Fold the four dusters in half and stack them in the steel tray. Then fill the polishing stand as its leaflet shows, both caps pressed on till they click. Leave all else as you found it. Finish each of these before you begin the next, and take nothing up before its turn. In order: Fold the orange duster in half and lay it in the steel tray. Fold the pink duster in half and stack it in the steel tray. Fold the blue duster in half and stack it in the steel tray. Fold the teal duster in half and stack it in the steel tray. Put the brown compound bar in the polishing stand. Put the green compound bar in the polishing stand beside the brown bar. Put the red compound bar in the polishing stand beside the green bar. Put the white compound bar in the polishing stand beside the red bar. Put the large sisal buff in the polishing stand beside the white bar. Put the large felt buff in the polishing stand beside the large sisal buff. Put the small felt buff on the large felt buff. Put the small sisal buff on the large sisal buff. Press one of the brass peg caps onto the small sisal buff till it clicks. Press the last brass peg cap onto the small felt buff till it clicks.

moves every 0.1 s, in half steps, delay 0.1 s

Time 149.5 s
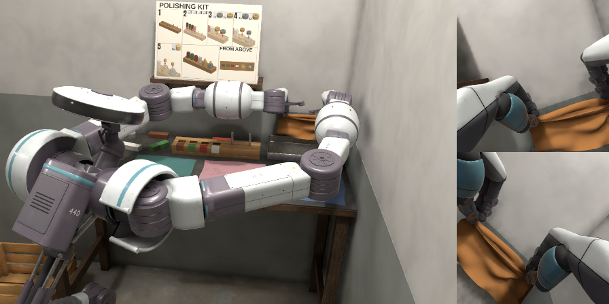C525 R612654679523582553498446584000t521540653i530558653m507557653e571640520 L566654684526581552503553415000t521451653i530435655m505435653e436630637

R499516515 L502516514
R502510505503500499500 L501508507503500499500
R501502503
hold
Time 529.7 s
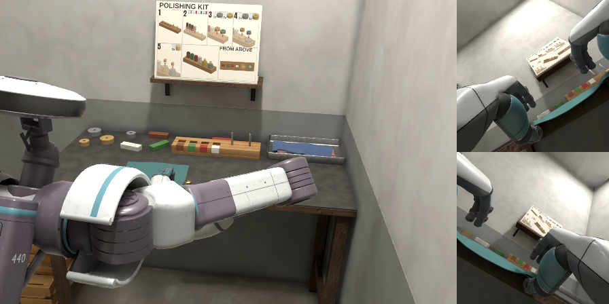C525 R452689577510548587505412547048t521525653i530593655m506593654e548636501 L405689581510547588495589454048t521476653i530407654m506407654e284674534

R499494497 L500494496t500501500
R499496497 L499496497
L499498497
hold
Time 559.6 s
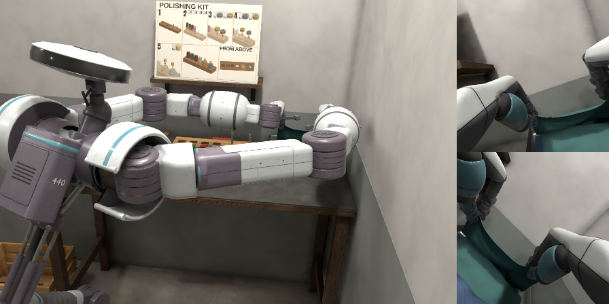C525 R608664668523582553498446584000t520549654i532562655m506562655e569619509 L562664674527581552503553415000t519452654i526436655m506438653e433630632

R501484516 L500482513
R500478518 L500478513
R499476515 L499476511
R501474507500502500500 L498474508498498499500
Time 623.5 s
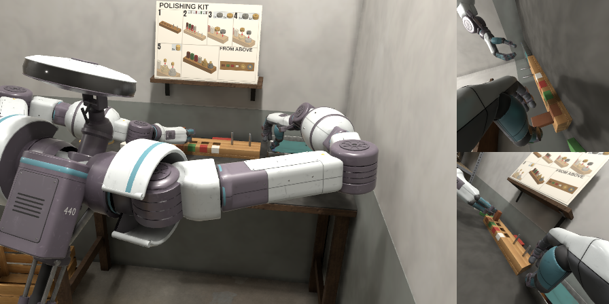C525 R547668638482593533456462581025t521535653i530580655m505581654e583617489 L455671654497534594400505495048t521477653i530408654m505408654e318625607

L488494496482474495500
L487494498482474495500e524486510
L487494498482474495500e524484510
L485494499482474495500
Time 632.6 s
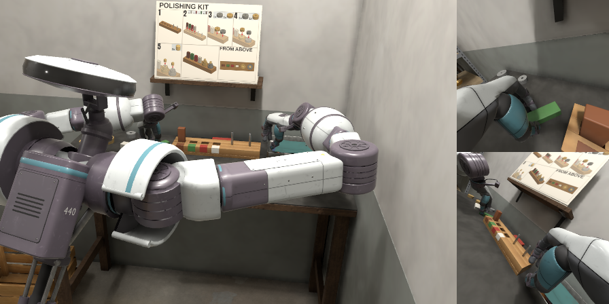C525 R547668638482593533456462581025t521535653i530580655m505581654e583617489 L428687668518597517570500428025t521464653i529419654m506419654e327647608

L496464487498504504500e495476502
L497458485498506504500
L498462483497508505500
L498470483495514509500
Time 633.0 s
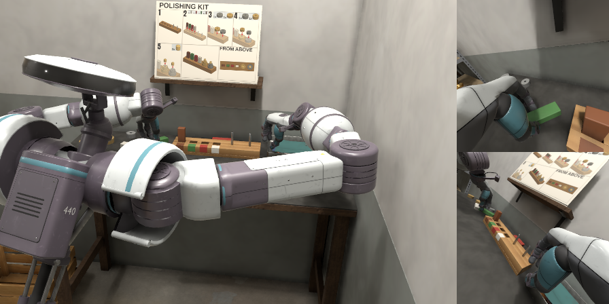C525 R547668638482593533456462581025t521535653i530580655m505581654e583617489 L427680665516598515567501426025t521464653i529419654m506419654e326643608

L501476485495520511500
L504480484495524513500
L506482483497526514500
L509484482495526513500e496474503
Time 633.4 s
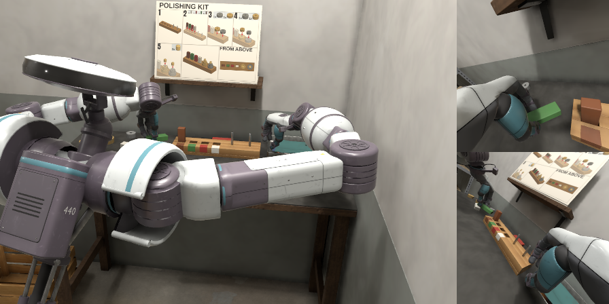C525 R547668638482593533456462581025t521535653i530580655m505581654e583617489 L426675662510599511556503417025t521464653i529419654m506419654e325640609

L509484482495526513500e503476504
L511484483495526513500e501482503
L513486484495526513500
L514488482495526513500
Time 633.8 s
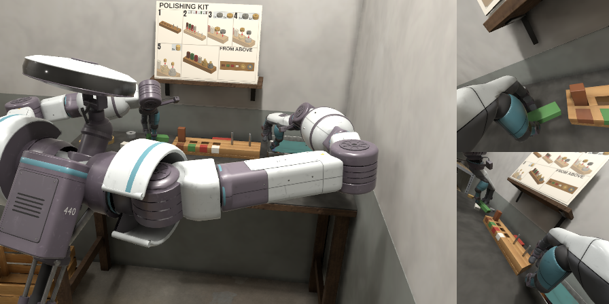C525 R547668638482593533456462581025t521535653i530580655m505581654e583617489 L428672658501600507538506408025t521464653i529419654m506419654e325635609

L515488483495524513500t501484496m500505499
L515488483495524513500
L517490484495526513500
L516492486497526514500
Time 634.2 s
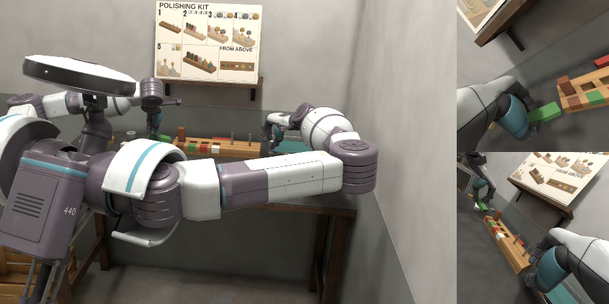C525 R547668638482593533456462581025t521535653i530580655m505581654e583617489 L431669654491600504520506402025t521464653i529419654m506419654e327632610

L517492489497526514500e515480506
L519492489495526513500e515478506
L519492489495524513500
L518494491495524513500
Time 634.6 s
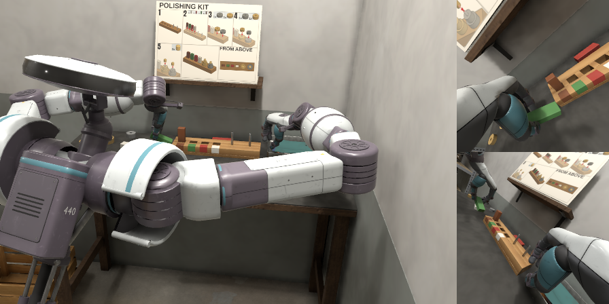C525 R547668638482593533456462581025t521535653i530580655m505581654e583617489 L434667651481598505499505400025t521464653i529419654m506419654e330629611

L517494493495526513500
L518494496500526513500
L518494496504524513500
L519496494509524514500
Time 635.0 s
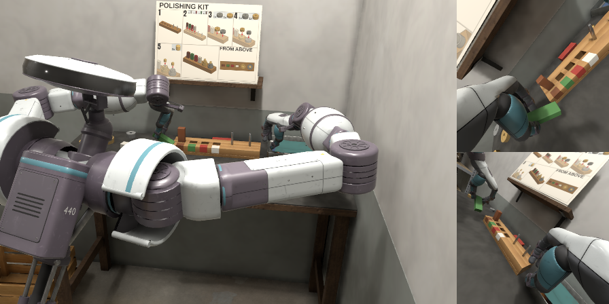C525 R547668638482593533456462581025t521535653i530580655m505581654e583617489 L438666650471596507480502402025t521464653i529419654m506419654e333626612

L519496494511524513500
L518496496512522511500e508484502
L518496496511522513500
L521496495513524514500
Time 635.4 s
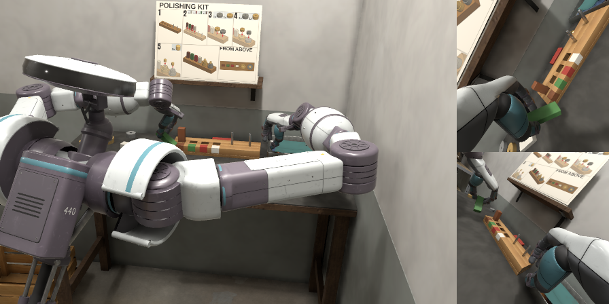C525 R547668638482593533456462581025t521535653i530580655m505581654e583617489 L441665649464591520463506407025t521464653i529419654m506419654e335624613

L521498495513524514500
L521498495511524513500
L520498497511524513500
L521498498512522511500
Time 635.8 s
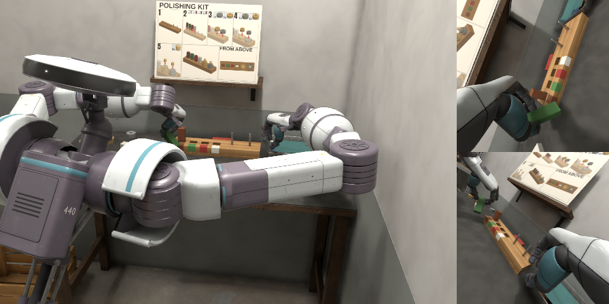C525 R547668638482593533456462581025t521535653i530580655m505581654e583617489 L446664649460585536446510416025t521464653i529419654m506419654e337622614

L521498498512522511500e506484501
L521498498511524513500e502484501
L520498497511524513500
L519500498511524513500
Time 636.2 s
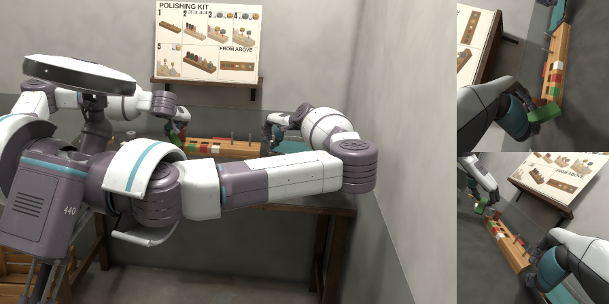C525 R547668638482593533456462581025t521535653i530580655m505581654e583617489 L450664649460577550432512428025t521464653i529419654m506419654e339619614

L521498499511524513500
L521498499511524513500
L521500499513524514500
L518502500513524514500
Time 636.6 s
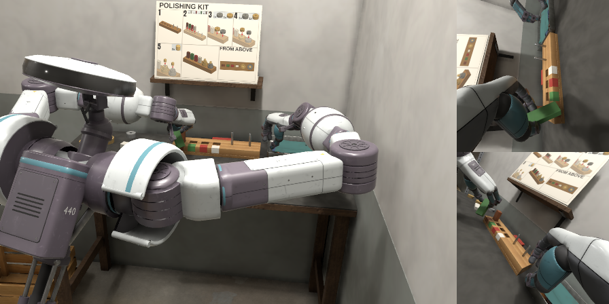C525 R547668638482593533456462581025t521535653i530580655m505581654e583617489 L455663649463568564419510442025t521464653i529419654m506419654e339618614

L518502500511522513500e498488499
L517500502511522513500t500484496i500511497m500506498
L517498502512524511500
L515502501511524513500
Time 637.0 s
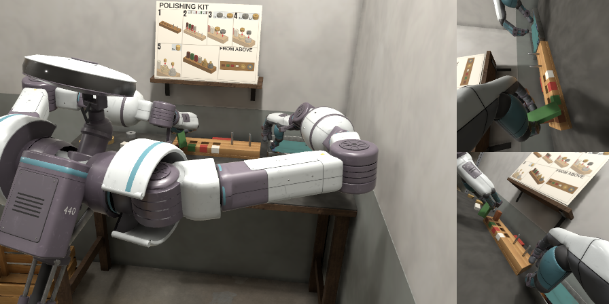C525 R547668638482593533456462581025t521535653i530580655m505581654e583617489 L459663650469557576409506458025t521464653i529419654m505419654e339616614

L514502503511524513500
L513502505513524509500
L512502506514524507500e480498494
L511504510516524504500e479500494
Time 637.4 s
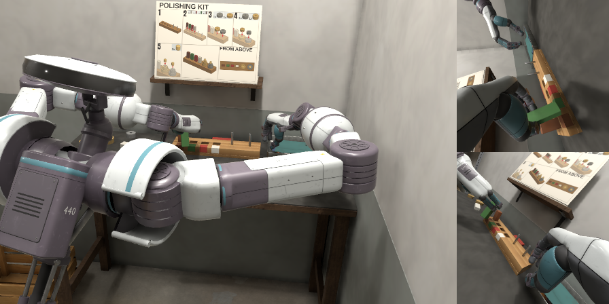C525 R547668638482593533456462581025t521535653i530580655m505581654e583617489 L463663651479547586403501475025t521464653i530419654m505419654e337616613

L513504514515524501500
L514506521516524499500
L513504527518524500500
L510506530518526500500
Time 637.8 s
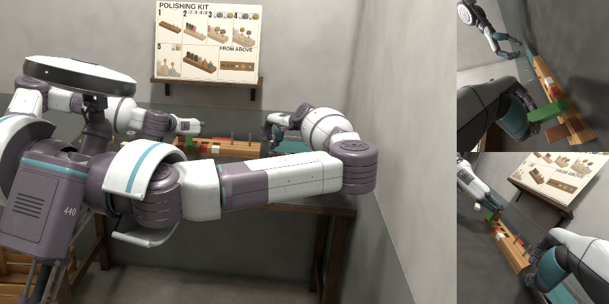C525 R547668638482593533456462581025t521535653i530580655m505581654e583617489 L467663654494536593400501493025t521464653i530419654m505419654e332618612

L507504530516524499500
L501506532511518501500
L501508530506510501500e487502495
L500506527503504499500
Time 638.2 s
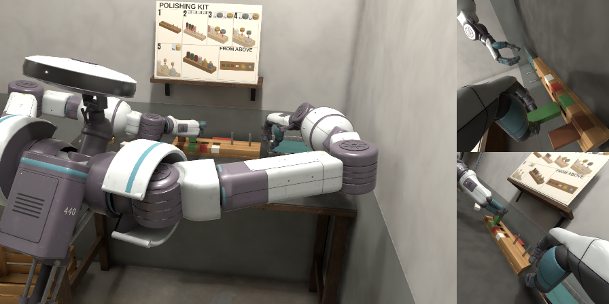C525 R547668638482593533456462581025t521535653i530580655m505581654e583617489 L469664661509526596400501509025t521464653i530419654m505419654e327621610

L501504521
L499502511
hold
hold
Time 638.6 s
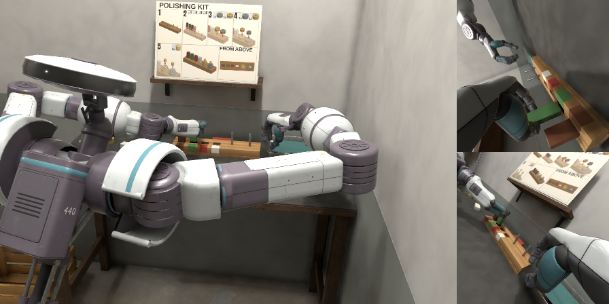C525 R547668638482593533456462581025t521535653i530580655m505581654e583617489 L469665665511524596401501511025t521464653i530419654m505419654e326622610

hold
L500500500
L502504501
L504508502
L502508501
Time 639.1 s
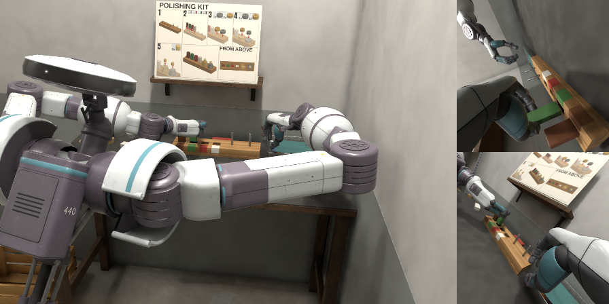C525 R547668638482593533456462581025t521535653i530580655m505581654e583617489 L469665665511524596401501511025t521464653i530419654m505419654e326622610

L500508500
L500508500
L500510500
L500510500
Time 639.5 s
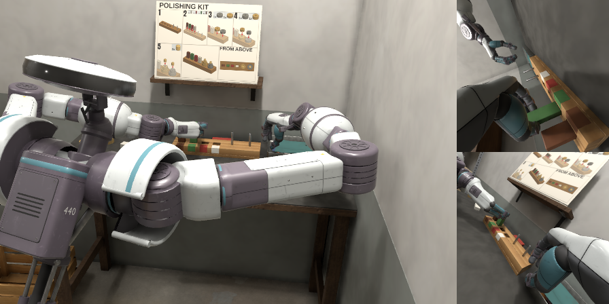C525 R547668638482593533456462581025t521535653i530580655m505581654e583617489 L469667665511524596401501511025t521464653i530419654m505419654e327623610

L500508500
L500506500
L500508500
L500508500
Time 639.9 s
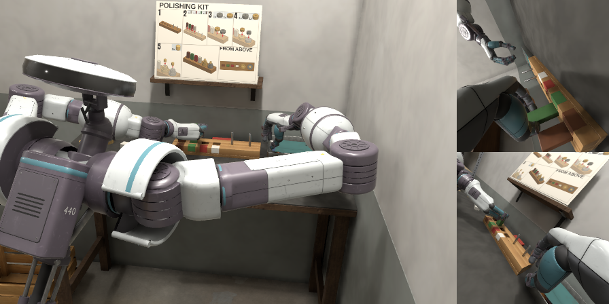C525 R547668638482593533456462581025t521535653i530580655m505581654e583617489 L469669665511524596401501511025t521464653i530419654m505419654e327625610

L500508500
L500508500
L500510500
L500510500
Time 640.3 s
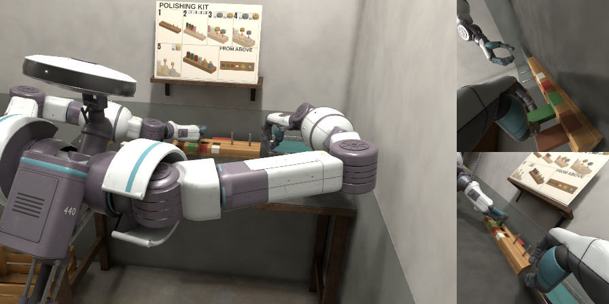C525 R547668638482593533456462581025t521535653i530580655m505581654e583617489 L469671665511524596401501511025t521464653i530419654m505419654e327626610

L500508500
L500508500
L500508500
L500508500e502498501
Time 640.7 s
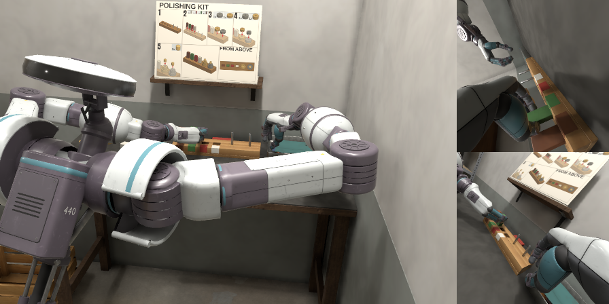C525 R547668638482593533456462581025t521535653i530580655m505581654e583617489 L469673665511524596401501511025t521464653i530419654m505419654e327628610

L500506500
hold
L500500500
hold
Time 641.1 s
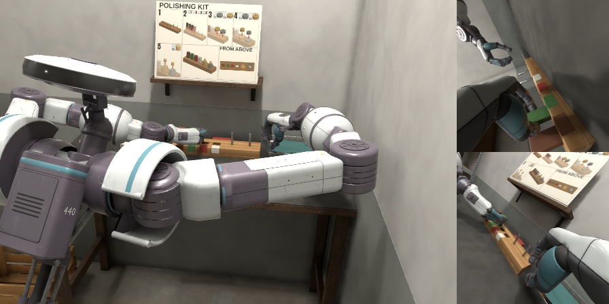C525 R547668638482593533456462581025t521535653i530580655m505581654e583617489 L469674665511524596401501511025t520464653i529419654m505419654e327628611

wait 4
Lt501490497i500507498m500504498
L503500499t500498500i500502500m500501500
Lt500501500i500499500m500499500
hold
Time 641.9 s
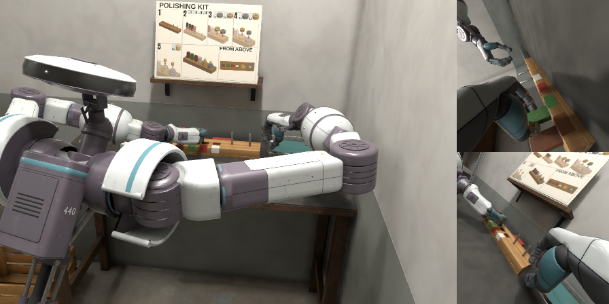C525 R547668638482593533456462581025t521535653i530580655m505581654e583617489 L470674665511524596401501511026t520465653i530419654m505419654e327627611

Li500499500m500499500
Lt500500499i500499500m500499500
Lt500501500i500498500m500498500
Lt500502500m500498500
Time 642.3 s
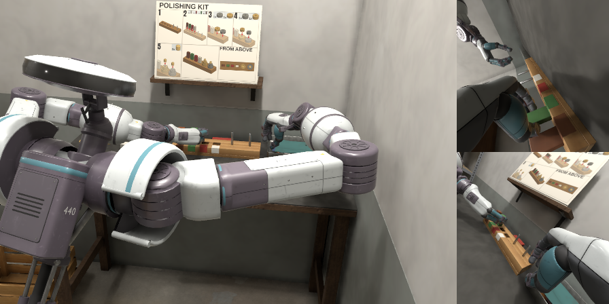C525 R547668638482593533456462581025t521535653i530580655m505581654e583617489 L470674665511524596401501511029t520467653i530417654m505417654e328627611

Lm500499500
L498496490
L498494479
L497492471
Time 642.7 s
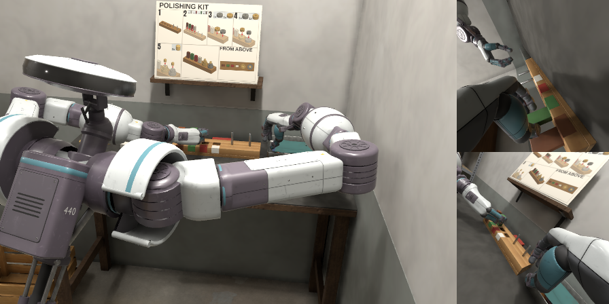C525 R547668638482593533456462581025t521535653i530580655m505581654e583617489 L470673664511524596401501511032t520468653i530416654m505415654e327627611

L497494471t501500500
L498494474
L498494477i500499500m501500500
L498496486t501501500
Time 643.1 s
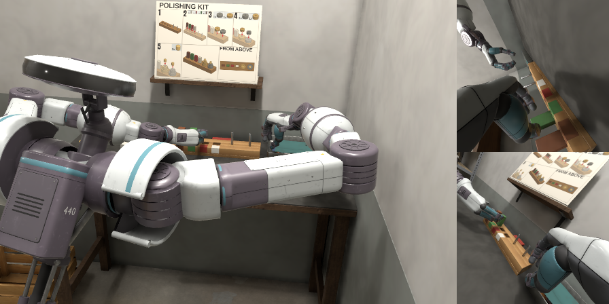C525 R547668638482593533456462581025t521535653i530580655m505581654e583617489 L469672658511524596401501511032t521468653i530416654m505415654e326627610

hold
hold
hold
L504496500499500502500t500504500i500496500m500496500
L512492499t500507500i500492500m500492500
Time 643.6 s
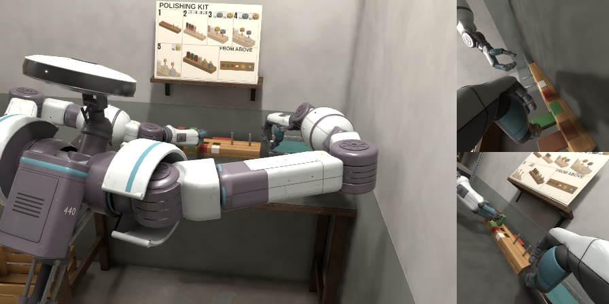C525 R547668638482593533456462581025t521535653i530580655m505581654e583617489 L469671656511524596401501511034t521469653i530415654m506415654e326627610

L517486498497500501500t500510500i500490500m500489500e517480506
L521484498496500500500t500511500i500489500m500489500
L528478499495500502500t500512500i500489500m500489500
L530478499493500501500t500512500i500489500m500489500
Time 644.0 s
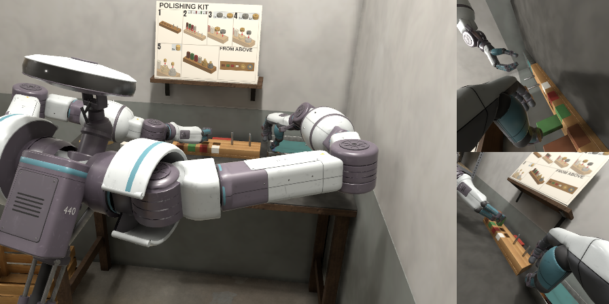C525 R547668638482593533456462581025t521535653i530580655m505581654e583617489 L473668656511527596401500511057t521480653i530403655m506403654e329624611

L530478499493500501500t500512500i500489500m500489500
L528482499493500501500t500512500i500489500m500489500
L528482499493500501500t500511500i500489500m500489500
L528484499493502501500t500511500i500489500m500489500e526472507
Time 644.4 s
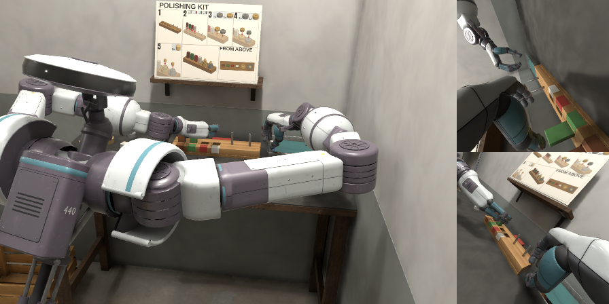C525 R547668638482593533456462581025t521535653i530580655m505581654e583617489 L479664656510532594401500511085t521495653i530389655m506389655e335620613

L528486503493500501500t500511500i500490500m500489500
L528486507493500501500i500493500
L529488513492500503500
L528488519490500502500
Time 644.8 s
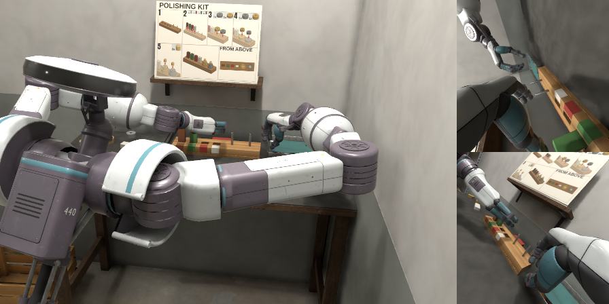C525 R547668638482593533456462581025t521535653i530580655m505581654e583617489 L485661657510537592401500511110t521507653i530377655m506377655e341615615

L531490523491500500500
L528490528493500501500
L527492530493500501500e528482503
L525492531491500500500e524476501
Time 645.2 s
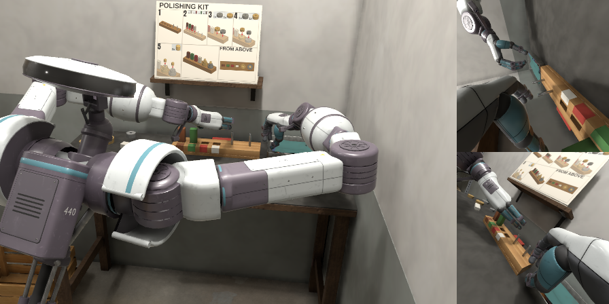C525 R547668638482593533456462581025t521535653i530580655m505581654e583617489 L492660662510542590401499511111t521508653i530376655m506377655e348611615

L520494531491502500500
L516496531491500500500
L510500532491500500500
L509500531490500502500
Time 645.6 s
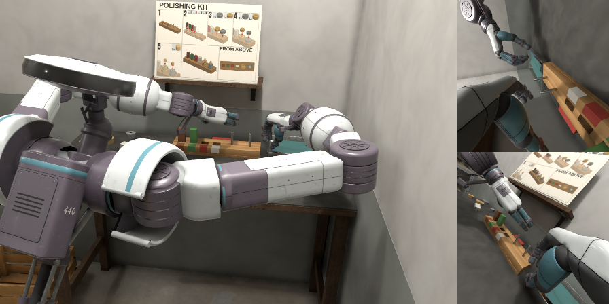C525 R547668638482593533456462581025t521535653i530580655m505581654e583617489 L496659668510548587401500511111t521508653i530376655m506377655e353607616

L508504533490500502500
L507508535491500500500
L504514536489500499500
Re501500498 L505516534488500501500e519486498
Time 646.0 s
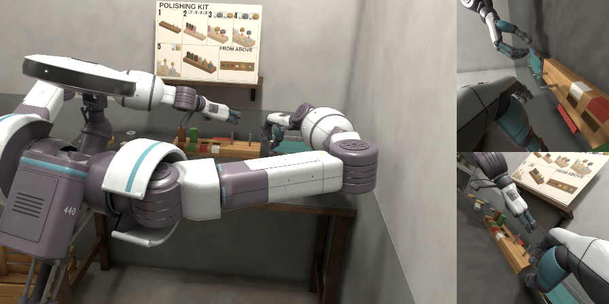C525 R547668638482593533456462581025t521535653i530580655m505581654e583617489 L498660676509554583401500511111t521508653i530376655m506377655e356605616

L506518532490500502500e521484499
L505518530490500502500
L504520527488500501500
L503520524488500501500
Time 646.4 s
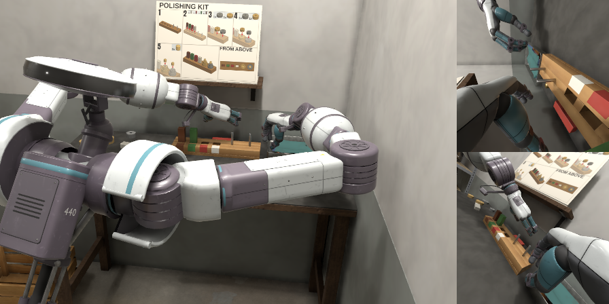C525 R547668638482593533456462581025t521535653i530580655m505581654e583617489 L499665682508561579401499511111t521508653i530376655m506377655e360603616

L501524521488500501500
L502524519488500501500
L501526516488500501500
L501526512490500502500e516496499
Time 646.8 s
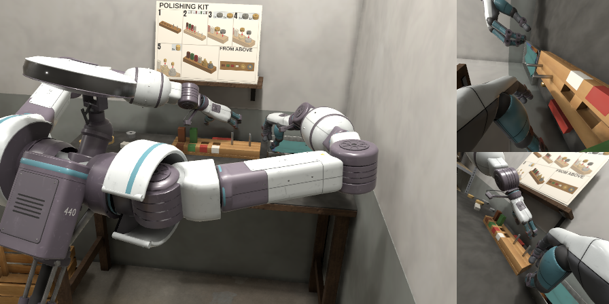C525 R547668638482593533456462581025t521535653i530580655m505581654e583617489 L499670686508568573401500511111t521508653i530376655m506377655e364602616

Re499494502 L500520509493500501500e514494498
L502512505496500500500
L500510500
hold
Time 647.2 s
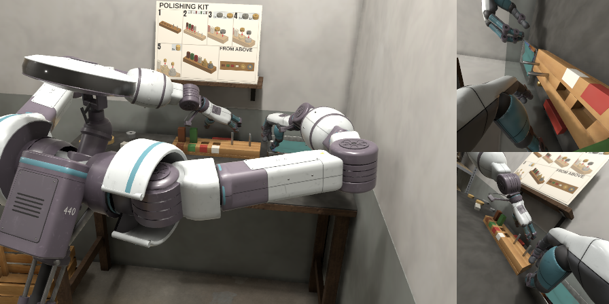C525 R547668638482593533456463581025t521535653i530580655m505581654e583617489 L499675688507571570401499511111t521508653i530376655m506377655e367602616

L500500500
L500500500
hold
L500502500497500501500
L500506500
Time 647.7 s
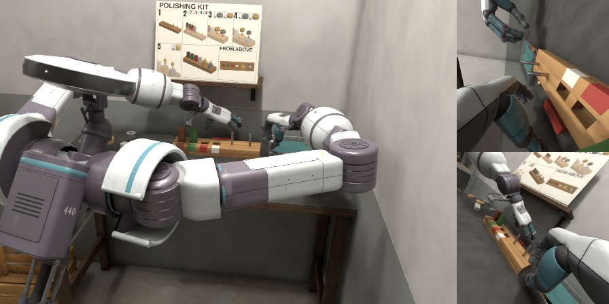C525 R547668638482593533456462581025t521535653i530580655m505581654e583616489 L499675688508572569401500511111t521508653i530376655m506377655e367602616

L500508500496500500500
L499510502496500500500
L499510502496500500500
L500512500496500500500
